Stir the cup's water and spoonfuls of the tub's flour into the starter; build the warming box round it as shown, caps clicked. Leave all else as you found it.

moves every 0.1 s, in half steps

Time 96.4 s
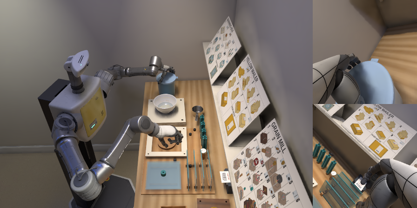C539 R501766506517598504595483524039t514523634i526579635m507579635r489544571e410750436 L500818721500600499441499419104t506539615i525363617m507363618r489362614e402797720

L497500500i500505504m500506504r500505504
Lt501494504i500505505m500506505r500505504
Li499500500m500501500r500504504
Lr500504504
Li500500499r500499499
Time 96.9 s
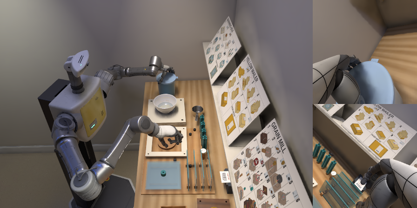C539 R501766506517598504595483524039t514523634i526579635m507579635r489544571e410750436 L500818721500600499441499419104t506537616i525365620m507365621r489368619e402797720

Lt500499501i500503502m500503501r500502501
Lt499495504i500506504m500505502r500503501
Lt499495504m500504502r500502501
Lt499494504
Lt499494504i500504502
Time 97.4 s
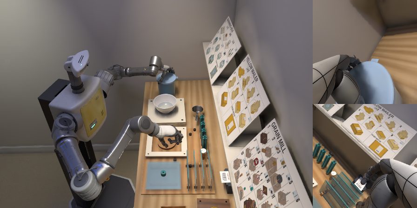C539 R501766506517598504595483524039t514523634i526579635m507579635r489544571e410750436 L500818721500600499441499419104t506538616i525367621m507367622r489368619e402797720

Lt499494504
hold
L496502498502504499500
L496500498502510499500
L496500498500518500500
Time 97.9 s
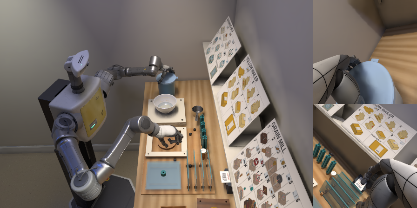C539 R501766506517599504596483524039t514523634i526579635m507579635r489544571e410750436 L500818721500600499439500421104t506538616i525367621m507367622r489368619e401797720

L497502500502526499500
L494502499502530499500
L494502499500534500500
L494502499500538500500
L494502499500538497500t499495503r500501501
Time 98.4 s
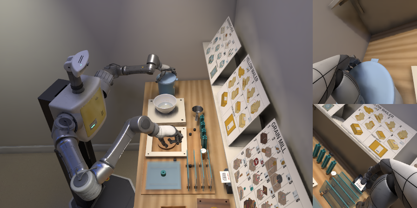C539 R501766506517598504595483524039t514523634i526579635m507579635r489544571e409750436 L499818721499600500419499442104t506537617i525367621m507367622r489368619e395794721

L494502499500538497500
L494502499499538498500
L496502501499538498500
L496502501500538497500t499495503i499503501r500502501e479480506
L494502499500538497500
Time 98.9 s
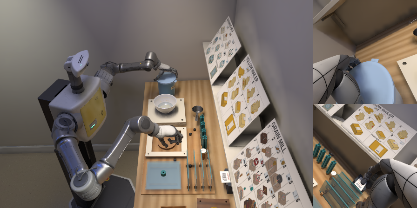C539 R501766506517598504595483524039t514523634i526579635m507579635r489544571e410750436 L499818721499600500405499470104t506538616i525368621m507367622r489369620e389790723

L494502499499538498500
L496502501499538498500t499494504
L496502501500538497500
L496502501500538497500
L496502501499540498500t499494504
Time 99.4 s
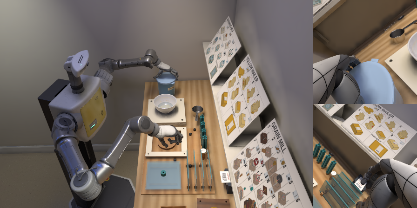C539 R501766506517598504595483524039t514523634i526579635m507579635r489544571e410750436 L498818721499600501400499509104t506538616i524368621m507367622r489369620e387784725

L496502501499540498500t499494504
L496502501499538498500t499494504i500502502
L496502501499538498500t499494504
L496502501499538498500t499494504
L497502500499538498500t499494503
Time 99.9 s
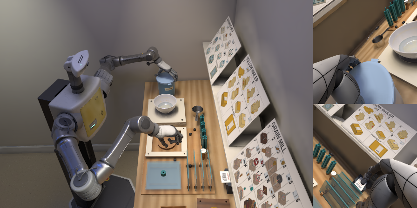C539 R501766506517598504595483524039t514523634i526579635m507579635r489544571e410750436 L497818721500600501410499543104t506537617i525367621m507367622r489369620e390780726

L496502501499538498500t499494503
L496502501497538500500t499494503
L497502502497538500500t499494504i500504502
L498502501499538498500t499493505i500505502m500503501
L497502500500538500500t499492505
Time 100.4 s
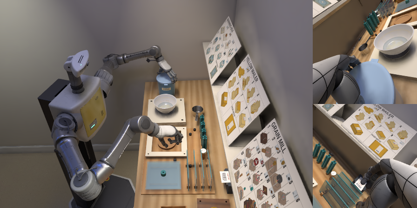C539 R501766506517598504595483524039t514523634i526579635m507579635r489544571e410750436 L497818722500600501430499572104t506538616i525368622m507367622r489369620e397778727

L497502500498538501500t499493505
L497502502497538500500t499495504i500503502
L497502502499540498500t499495504
L496502501499540498500
L497502500498538501500t499495503i500504502
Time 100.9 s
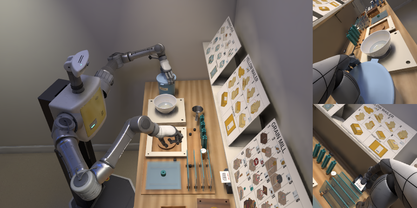C539 R501766506517598504595483524039t514523634i526579635m507579635r489544571e409750436 L497818722500600501460499592104t506538617i525368622m506367622r489369620e406776728

L498502501498538501500
L498502501498538501500
L497502500498538501500
L497502500498536501500
L496502501498530501500e530478499
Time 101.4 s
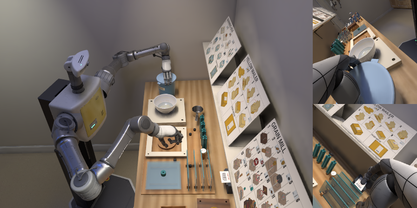C539 R501766506517598504595483524039t514523634i526579635m507579635r489544571e409750436 L497818723500600500494500600104t506538616i525368622m506368622r489369620e416773727

L496502501500524500500e522468503
L497502500499518498500
L497502500497510500500t500497502i500501501m500501501e513484500
L497502500498504501500t500499500i500500501m500499500r500499500
Lt500501500i500499499m500499499r500499499
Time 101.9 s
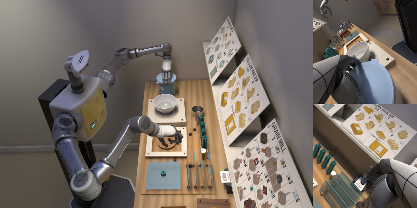C539 R501766506517598504595483524039t514523634i526579635m507579635r489544571e409750436 L497818723500600501507499600104t506538616i525367622m506367622r489369620e419767728

Lr500499499
Li500499498m500499498r500499498
Lm500498498r500498498
Li500495495m500495495r500495495
Lt500501498i500492492m500492492r500492493
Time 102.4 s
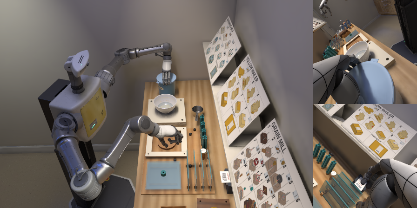C539 R501766506517598504595483524039t514523634i526579635m507579635r489544571e409750436 L497818723500600501507499600104t506538616i525365619m506364619r489366617e419767728

Li500492493m500493493r500492492
Lt500501498r500493494
hold
hold
L496488498
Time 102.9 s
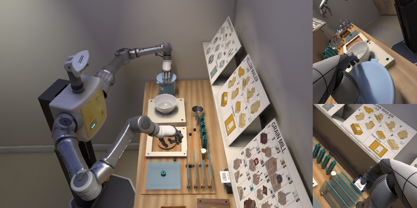C539 R501766506517598504596483524039t514523634i526579635m507579635r489544571e409750436 L497818723500600501507499600104t506539614i525358612m506357612r488357609e419767728

L496476498
L498468497
L498464497
L497470500t500501500
L497478500
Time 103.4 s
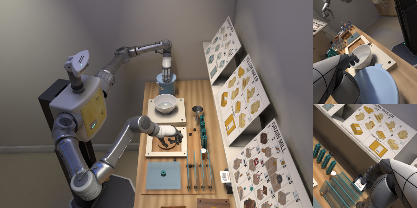C539 R501766506517598504595483524039t514523634i526579635m507579635r489544571e409750436 L497811723500600500507500600104t506539615i525358612m506357612r488357609e419765728

L497488500
hold
hold
hold
Lt500501499i500501501
